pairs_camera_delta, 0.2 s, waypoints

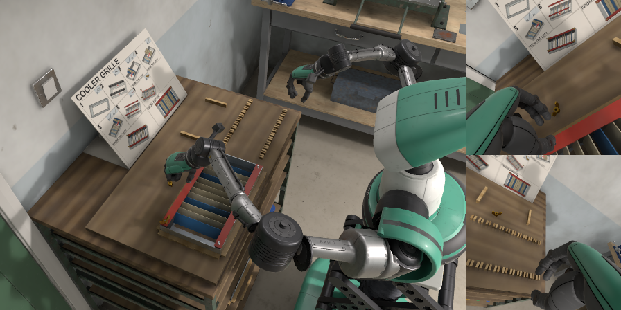R 218 -194 1352, 0 66 75, -72 -52 45, 22, tips 15 28 125, 24 65 125, 6 65 125, -10 40 66, -22 39 60. L -153 69 1249, -1 65 76, 93 29 -23, 22, tips 15 -28 125, 23 -65 125, 6 -65 125, -10 -40 66, -22 -39 59. Base. Camera 1080, 1 -66 -75

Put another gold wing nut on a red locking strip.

R: position x=+0 y=+0 z=+0 grip=-1 thumb thumb_x=+0 thumb_y=+0 thumb_z=+0 index index_x=+0 index_y=+0 index_z=+0 middle middle_x=+0 middle_y=+0 middle_z=+0 ring ring_x=+0 ring_y=+0 ring_z=+0 little little_x=+0 little_y=-1 little_z=+0 | L: position x=-17 y=-3 z=+18 rotation rx=-0.3 ry=-12.2 rz=-13.9 grip=+1 thumb thumb_x=+0 thumb_y=+0 thumb_z=+0 index index_x=+0 index_y=+0 index_z=+0 middle middle_x=+0 middle_y=+0 middle_z=+0 ring ring_x=+0 ring_y=+0 ring_z=+0 little little_x=+1 little_y=+0 little_z=-1 | base forward=+0 left=+0 turn_left=+0.0
